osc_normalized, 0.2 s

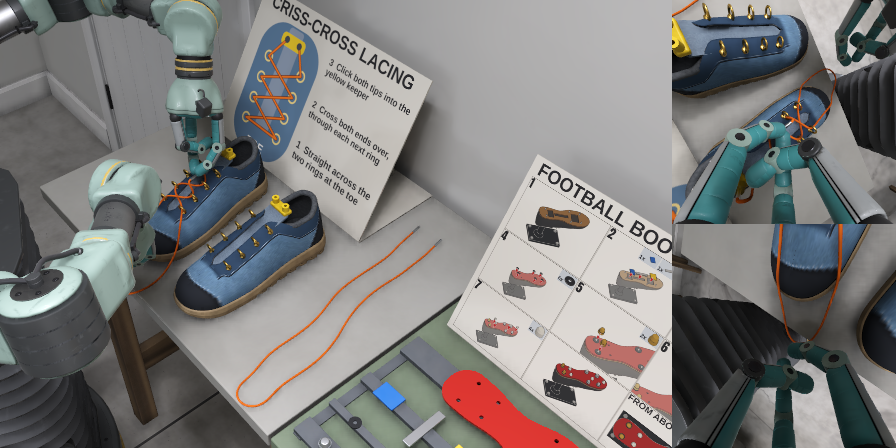R 371 -93 72, -15 39 -91, 33 -84 -42, 18, tips 0 24 115, 11 7 146, -12 6 147. L 521 23 130, -18 -42 -89, -83 -42 36, 11, tips 0 -28 100, 5 -4 145, -5 -4 145. Base. Camera 423 -1027 1000, 22 68 -70, 95 -31 0

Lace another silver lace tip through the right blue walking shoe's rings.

[0.040, 0.031, 0.060, -0.008, -0.003, -0.116, 0.75, 0.000, 0.000, 0.000, 0.000, 0.000, 0.000, 0.000, 0.000, 0.000, 0.000, -0.002, 0.000, 0.000, 0.000, 0.000, 0.70, 0.000, 0.000, 0.000, 0.000, 0.000, 0.000, 0.000, 0.000, 0.000, 0.000, 0.000, 0.000]
